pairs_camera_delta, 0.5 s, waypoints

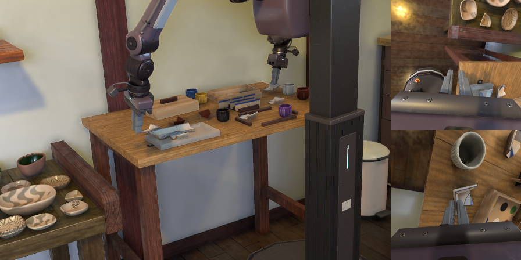R 361 -220 2513, -17 98 4, -60 -7 -79, 6. L -181 -7 1698, -9 85 51, -48 -49 73, 11. Base. Camera 653, -6 -95 -32

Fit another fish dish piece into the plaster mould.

R: position x=-6 y=-57 z=-19 rotation rx=-0.5 ry=+0.1 rz=-0.4 grip=-5 | L: position x=+0 y=+1 z=-1 rotation rx=+0.6 ry=-0.3 rz=+0.7 | base forward=+0 left=+0 turn_left=+0.0
